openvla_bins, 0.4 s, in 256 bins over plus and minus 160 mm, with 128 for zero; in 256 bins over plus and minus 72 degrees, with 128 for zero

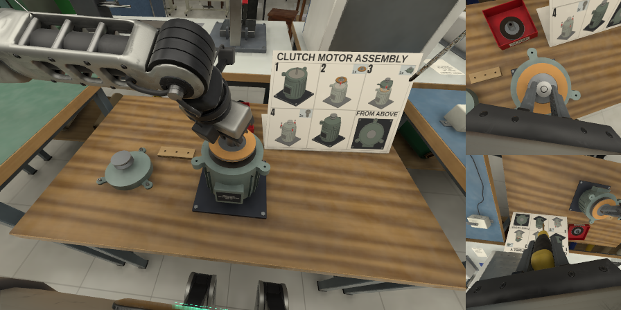R 295 -182 168, 0 37 93, -96 26 -10, 29. L -3 -39 394, 24 30 92, 83 44 -35, 26. Base. Head 6 51. Camera 489, 0 -63 -78

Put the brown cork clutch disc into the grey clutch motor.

128 128 128 128 128 128 1 127 136 139 128 128 128 0 128 128 128 128 128
